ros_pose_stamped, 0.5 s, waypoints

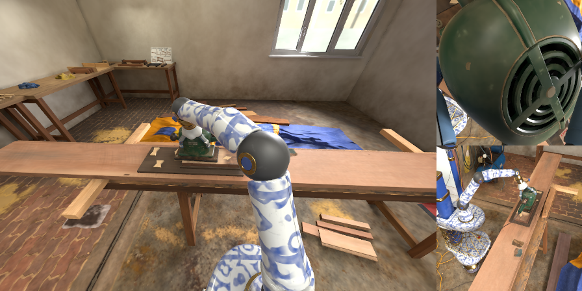R 604 276 227, 49 -3 -87, 41 -88 26, 140, tips 0 -79 146, 73 44 142, -61 34 148. Base. Head 1 39. Camera 26 153 660, 77 2 -63, 2 -100 0
pose: {position: {x: 0.6040, y: 0.2757, z: 0.2274}, orientation: {x: 0.937, y: 0.238, z: 0.244, w: 0.076}}
gripper: {position: 0.1396}
thumb: {thumb_x: 0.0000, thumb_y: -0.0790, thumb_z: 0.1460}
index: {index_x: 0.0728, index_y: 0.0435, index_z: 0.1423}
middle: {middle_x: -0.0607, middle_y: 0.0341, middle_z: 0.1479}
base: {forward: 0.0000, left: 0.0000, turn_left: 0.000}
head: {pan: 0.025, tilt: 0.685}

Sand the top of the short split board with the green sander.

pose: {position: {x: 0.6033, y: 0.2530, z: 0.2300}, orientation: {x: 0.935, y: 0.237, z: 0.253, w: 0.077}}
gripper: {position: 0.1247}
thumb: {thumb_x: -0.0040, thumb_y: -0.0466, thumb_z: 0.1509}
index: {index_x: 0.0182, index_y: 0.0066, index_z: 0.1462}
middle: {middle_x: -0.0087, middle_y: 0.0190, middle_z: 0.1430}
base: {forward: 0.0001, left: 0.0007, turn_left: 0.003}
head: {pan: 0.022, tilt: 0.683}
